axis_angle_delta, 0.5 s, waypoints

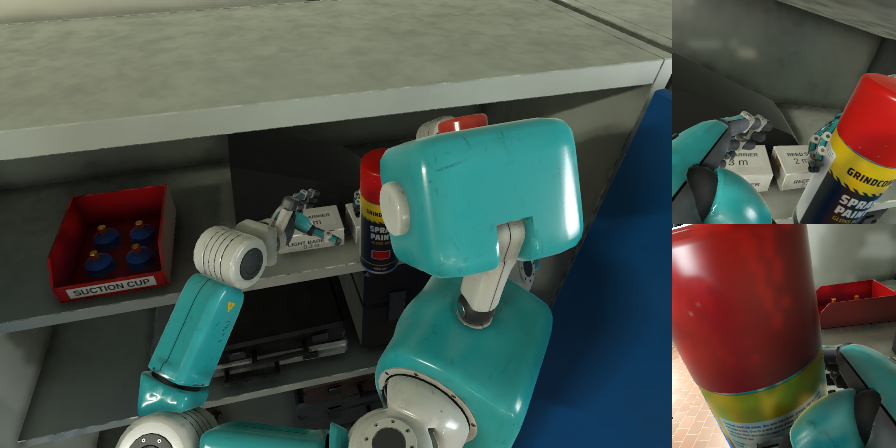R 197 -155 1668, -36 80 -47, 91 42 2, 61, tips 10 -1 83, 13 70 81, 2 68 83, -9 68 80, -19 64 70. L 239 -71 1698, -59 -72 -37, -77 64 0, 63, tips 10 20 74, 14 -82 75, 3 -82 75, -8 -83 72, -19 -79 59. Camera -21 309 2080, 42 -64 -65, -84 -54 -1

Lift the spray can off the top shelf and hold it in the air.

right position: -0.1 3.6 -4.6; rotation: -0.23 0.12 0.97 5.1; gripper: 4.5; thumb: 0.1 4.1 -0.7; index: 0.1 -1.7 0.3; middle: 0.2 -1.9 -0.1; ring: 0.1 -1.0 0.1; little: 0.2 -0.2 0.1
left position: 0.0 0.0 0.0; thumb: 0.0 0.0 0.0; index: 0.0 0.0 0.0; middle: 0.0 0.0 0.0; ring: 0.0 0.0 0.0; little: 0.0 -0.2 -0.1
